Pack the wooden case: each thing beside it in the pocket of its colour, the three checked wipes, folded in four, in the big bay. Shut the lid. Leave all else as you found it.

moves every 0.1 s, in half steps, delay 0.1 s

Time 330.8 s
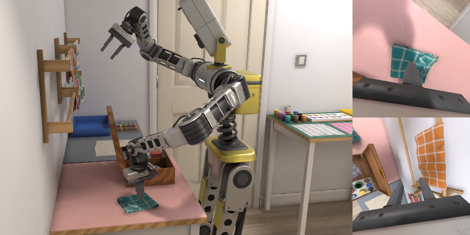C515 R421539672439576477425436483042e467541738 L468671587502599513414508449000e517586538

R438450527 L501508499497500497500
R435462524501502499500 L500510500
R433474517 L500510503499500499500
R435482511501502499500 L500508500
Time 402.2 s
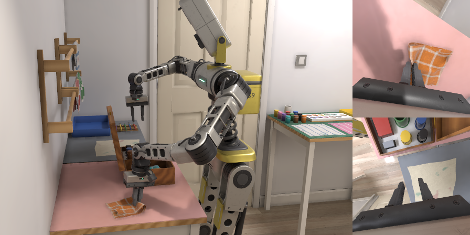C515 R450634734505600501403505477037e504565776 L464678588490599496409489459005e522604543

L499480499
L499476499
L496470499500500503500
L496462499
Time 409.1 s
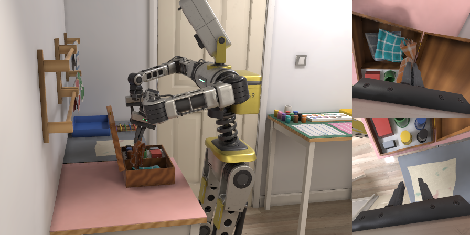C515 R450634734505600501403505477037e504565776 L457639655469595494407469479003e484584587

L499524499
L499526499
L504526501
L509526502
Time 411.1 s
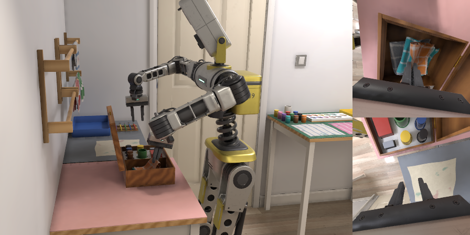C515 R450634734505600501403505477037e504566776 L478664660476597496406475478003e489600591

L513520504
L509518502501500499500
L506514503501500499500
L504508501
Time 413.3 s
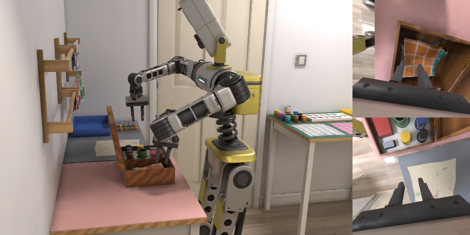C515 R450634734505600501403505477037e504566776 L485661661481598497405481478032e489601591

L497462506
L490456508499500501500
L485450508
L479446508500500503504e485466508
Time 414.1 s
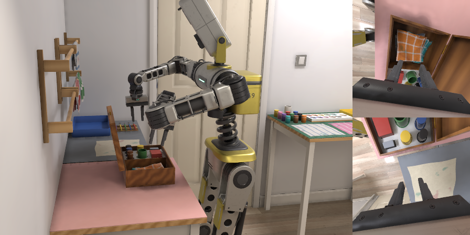C515 R450634734505600501403505477037e504565776 L477639664477597497405477478044e484589594

L482466502
L489480503500500503500
L493490502
L497496500
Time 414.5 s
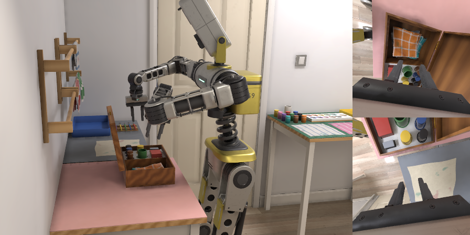C515 R450634734505600501403505477037e504565776 L474634665476597497406476478044e483586595

hold
hold
L497492500500496500500
L493484502503488500500
L490478502504482501500
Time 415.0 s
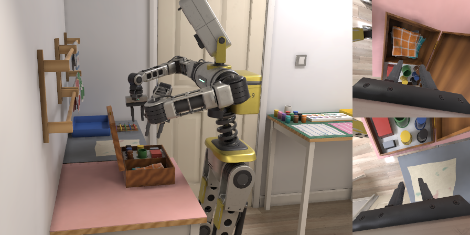C515 R450634734505600501403505477037e504565776 L473632665476597496407476474044e483586595

L487474502504480501504e494480503
L485468502506476500500e490460502
L482462502508472500506e490454499
L482460502507468501500e493464502
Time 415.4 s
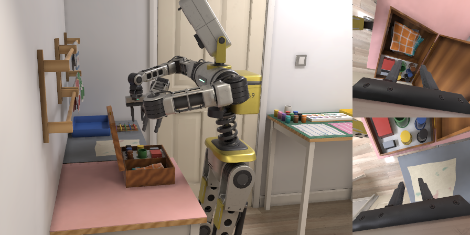C515 R450634734505600501403505477037e504565776 L470625666477597496413477456050e482579596

L479458502507468501500e494466503
L479458502508468500500e494458503
L476458503510466501503e496454499
L473460503509466502500e497466506
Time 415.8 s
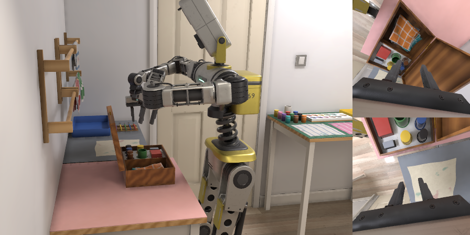C515 R450634734505600501403505477037e504565776 L465616666477597497427481434053e480570596

L470462503507466501503e499478507
L469464501508466500500e497472506
L466464502510468501500e500458503
L465464503509468502500
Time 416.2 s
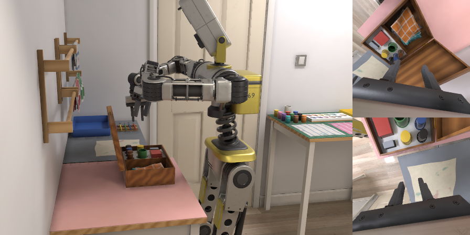C515 R450634734505600501403505477037e504566776 L458608667477597497446485417056e480563597

L463466502507466501505
L462470503507466501500
L459474500507468501500
L459478500510468501500
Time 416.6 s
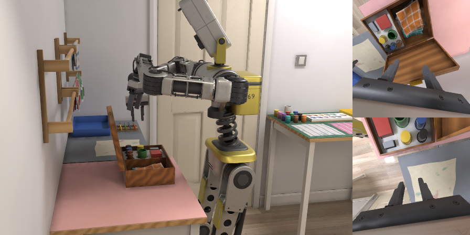C515 R450634734505600501403505477037e504566776 L450601667477597497470490405061e481560600

L457484499510466501500
L456490498509466502500
L455496499507468501503
L453500498507470501500
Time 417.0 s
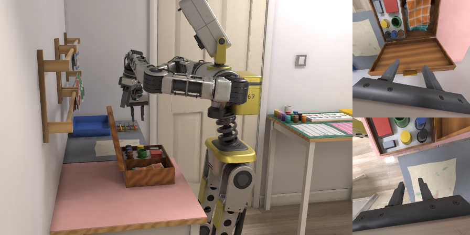C515 R450634734505600501403505477037e504566776 L440599667478597498495496400063e481559604

L455504496507470501500
L462506497507474501500
L467506497506478503500
L474504498503484503500
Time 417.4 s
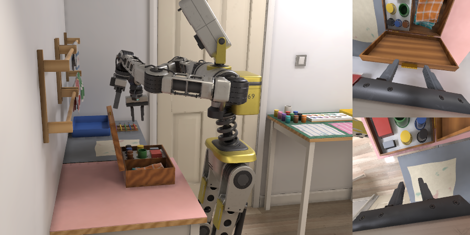C515 R450634734505600501403505477037e504566776 L431600666478597498515501401064e481560607

L482502499503488500500
L490500499503492500500
L494500500501496501500
hold
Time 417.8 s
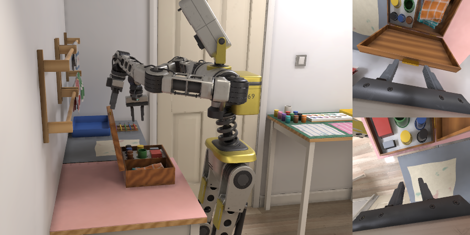C515 R450634734505600501403505477037e504566776 L429600666478597498521503402064e481560609

hold
hold
L499506499
L497512500500500500497
L496518499
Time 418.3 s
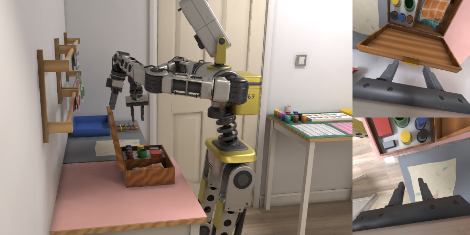C515 R450634734505600501403505477037e504566776 L428601666477597498522503402061e481561609

L494520500
L496520499
L497518500501500501496
L497514500
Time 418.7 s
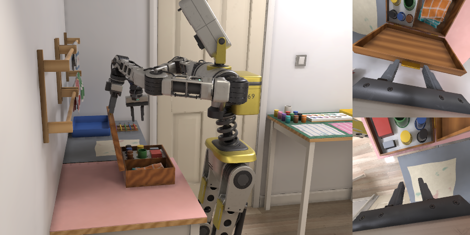C515 R450634734505600501403505477037e504566776 L427605666477597498521503402057e481563609

L497510500e499498501
hold
hold
L500502500
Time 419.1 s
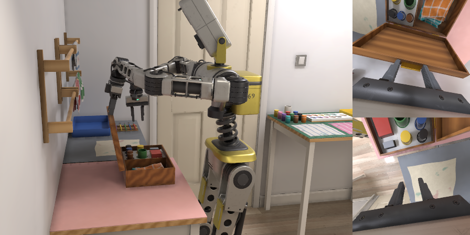C515 R450634734505600501403505477037e504566776 L427606666477597498522503402057e481563609

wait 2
L500502500500500500494
hold
L500502500501500499494
L500502500501500499494
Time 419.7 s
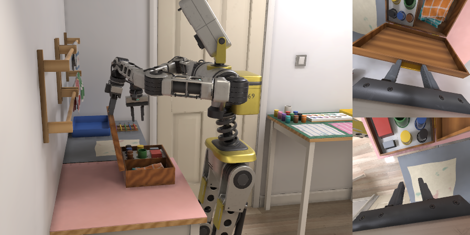C515 R450634734505600501403505477037e504566776 L427606666477597498521503402050e481563609

hold
hold
L499502499500500500494
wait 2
L506502500500498500500
L514500502
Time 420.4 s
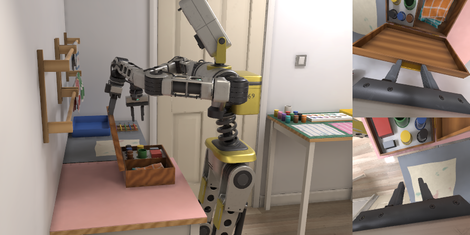C515 R450634734505600501403505477037e504566776 L427606666477597498522504402050e481563609

L521500503
L523500505
L526500504
L527500506
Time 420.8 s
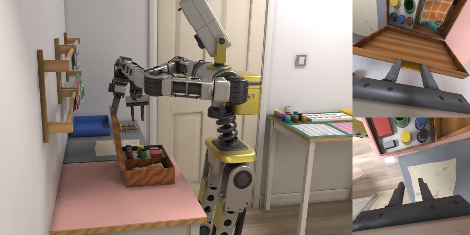C515 R450634734505600501403505477037e504566776 L432606667477597498522504402050e481563607

L530502506500498497500
L530502506501500496500
L531504507
L531504507
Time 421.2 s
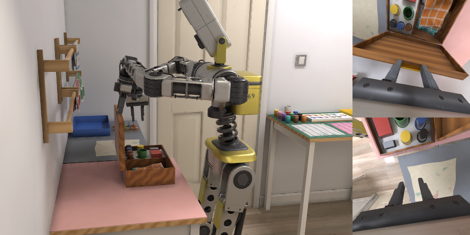C515 R450634734505600501403505477037e504566776 L438605669478598499522504403050e481564605

L531504507
L531506507
L530506506500500497500
L527508506
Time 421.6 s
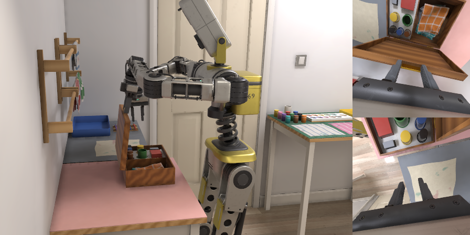C515 R450634734505600501403505477037e504566776 L445606670478598499522503402050e481564604

L526508504501498499500e498502496
L523508505e500500497
L520508505501500499500
L516506504
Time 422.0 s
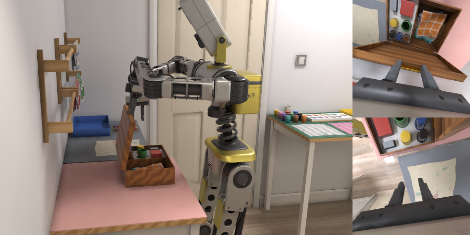C515 R450634734505600501403505477037e504565776 L450606672479598499522504403050e481565603

L507506501
hold
L500504500
hold
L500504500501498499500
L507506501
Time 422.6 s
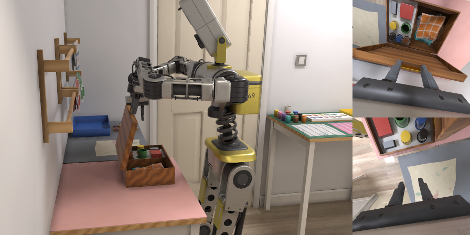C515 R450634734505600501403505477037e504565776 L452607672479598499522504402050e480565603

L517508505501498496500
L524510506
L526510507503498497500
L529512507503498497500
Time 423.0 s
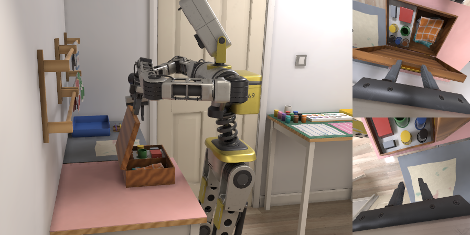C515 R450634734505600501403505477037e504565776 L456608673481598499522503402050e481566604

L531514507
L534516510503498497500
L534518510
L537520510503500497500
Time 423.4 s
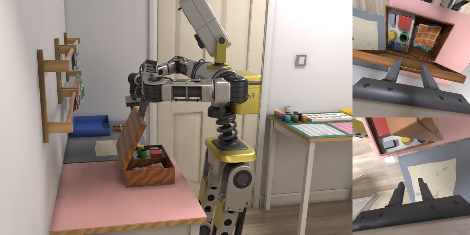C515 R450634734505600501403505477037e504565776 L463611674483598500522504403050e481569604

L537522510503500497500
L536524511504498496500
L536526511
L534528510503500497500e502512504
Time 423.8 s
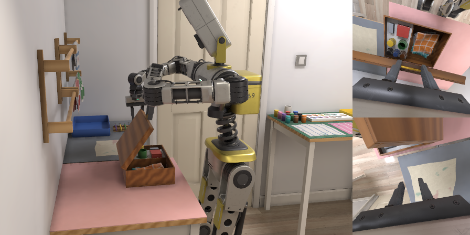C515 R450634734505600501403505477037e504565776 L471615676485599501523504403050e481573605

L534528510503500497500
L532530510503500497500
L530530509503500497500
L527530509503498497500
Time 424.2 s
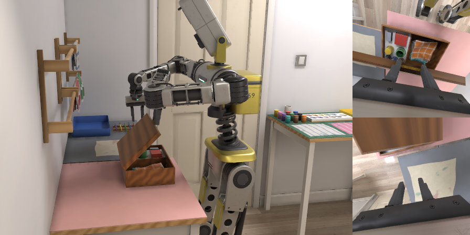C515 R450634734505600501403505477037e504565776 L479622678487599501522504403050e482576606

L526530510504498496500
L523528507
L522528506503500497500
L519528506
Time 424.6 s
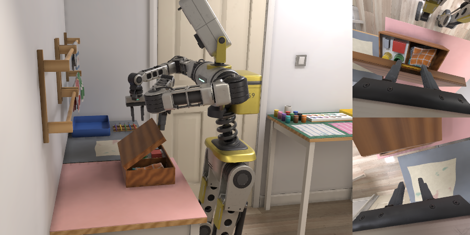C515 R450634734505600501403505477037e504565776 L484628679489599502523504403050e482580607

L516524506503500497500
L514522505
L512518505
L507510504
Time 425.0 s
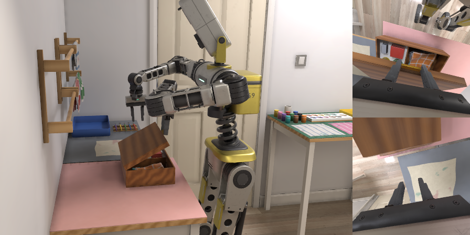C515 R450634734505600501403505477037e504565776 L488634680491600502523504403050e483583608

hold
hold
hold
L503504503503502500500
L506510503
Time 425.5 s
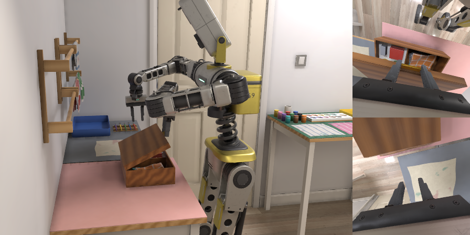C515 R450634734505600501403505477037e504565776 L488635680491600502523504403050e483584608

L510516504504502498500
L512520505
L513526504
L514530505
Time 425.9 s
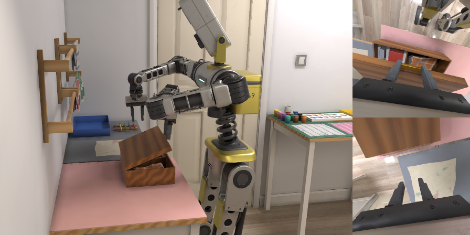C515 R450634734505600501403505477037e504565776 L491640681491600503522505403050e484587608

L514534505504500498500
L513534504
L511534502
L509532502501502499500e503510500
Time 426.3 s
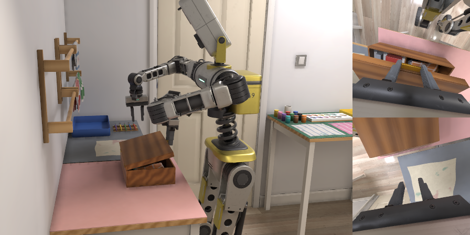C515 R450634734505600501403505477037e504565776 L493647682492600504523506403050e486591608

L509530502
L506526503503500497500
L506524503
L504522501
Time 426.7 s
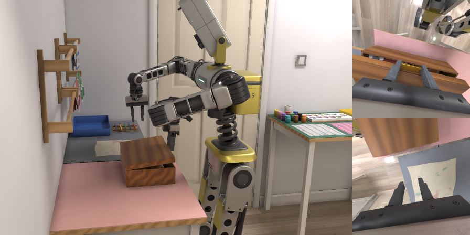C515 R450634734505600501403505477037e504565776 L495654682493600505523506403050e486593609

L504518501
L503514500
L501512501
L501510501
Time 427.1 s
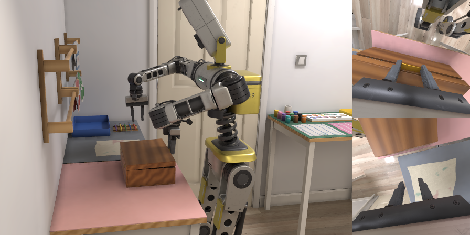C515 R450634734505600501403505477037e504565776 L495657682493600505522506403050e487595609

L501508501
L501506501501500499500
L501506501
hold
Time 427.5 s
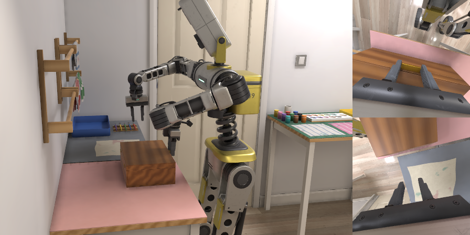C515 R450634734505600501403505477037e504565776 L495659682493600505522506403050e488596609

L501506501
hold
hold
L501504501501500499516
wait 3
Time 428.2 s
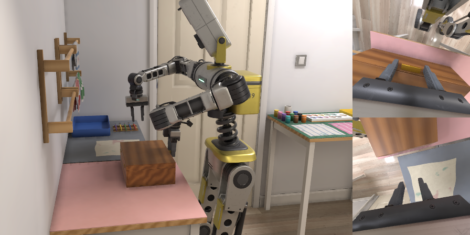C515 R450634734505600501403505477037e504566776 L495659683494600505522507403066e488596609

hold
L500498500
L500496500
L501492499500500500503
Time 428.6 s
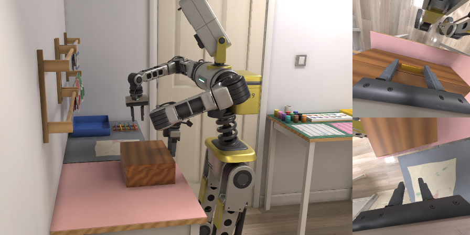C515 R450634734505600501403505477037e504565776 L495659682494600506522507403066e488596608

L501486499500500500506
L503480500
L503472497499500501500
L501468496
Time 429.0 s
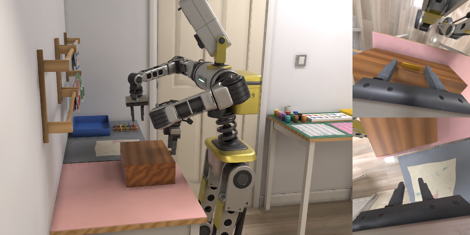C515 R450634734505600501403505477037e504565776 L496654682494600505522507403072e487594608

L498478496
hold
L500500500500500500503
hold
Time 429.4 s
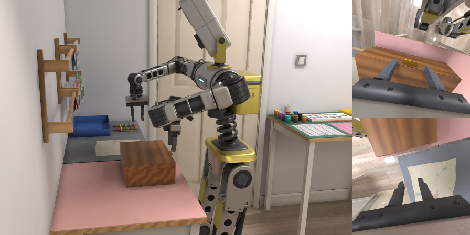C515 R450634734505600501403505477037e504565776 L496652681493600505522507403074e486593608

hold
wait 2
L494494497501502501505
L488488492
L481484485
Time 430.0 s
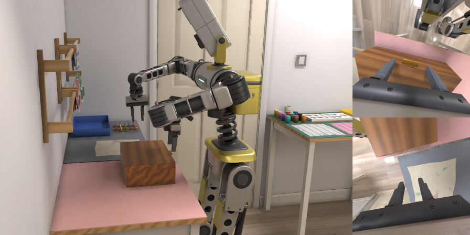C515 R450634734505600501403505477037e504565776 L495651681493600506522507403080e486592607

L475480480501500499500e490480475
L472472472503500500500
L469464463
L468460452
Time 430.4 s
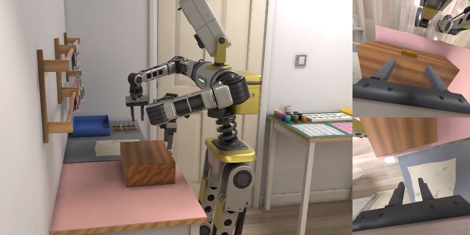C515 R450634734505600501403505477037e504565776 L490645676493599507521509403080e484588599

L466456442499500501500
L467456435
L471458431
L475464426
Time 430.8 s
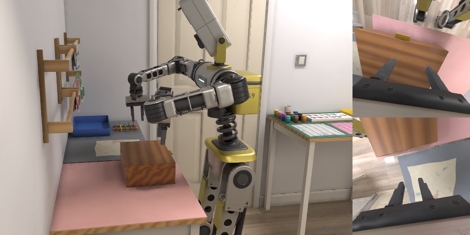C515 R450634734505600501403505477037e504565776 L482636663492599507521509403080e483582585

L478472420499500501500
L485480416
L490486413
L490490410497500500500e536484419
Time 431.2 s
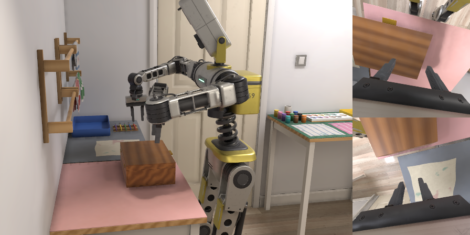C515 R450634734505600501403505477037e504565776 L478630645491599507521509403080e489579567

L490492410e540480423
L492492411
L492490411499498499500
L492490411
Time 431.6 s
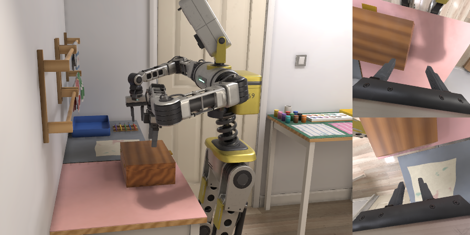C515 R450634734505600501403505477037e504566776 L476628625491599506521508403080e499576550

L490492413496500499500
L492492417
L494492427
L495494444
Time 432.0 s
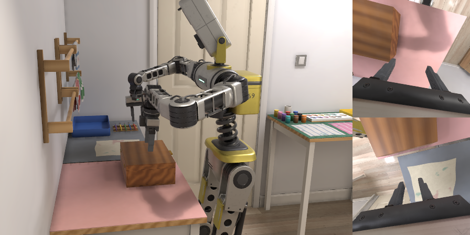C515 R450634734505600501403505477037e504566776 L474626607492600504522506403080e511574538

L495496461
L497498476
L498500487
hold
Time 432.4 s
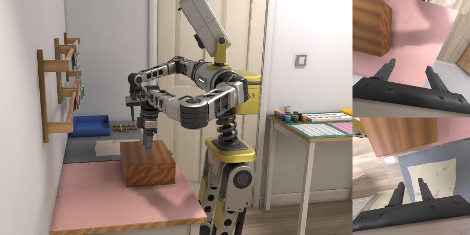C515 R450634734505600501403505477037e504566776 L473625599492600504522506403080e516573535

hold
hold
hold
hold
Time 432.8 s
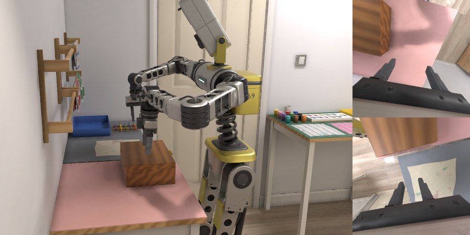C515 R450634734505600501403505477037e504566776 L473625599492600504522506403080e516573535

hold
hold
hold
hold
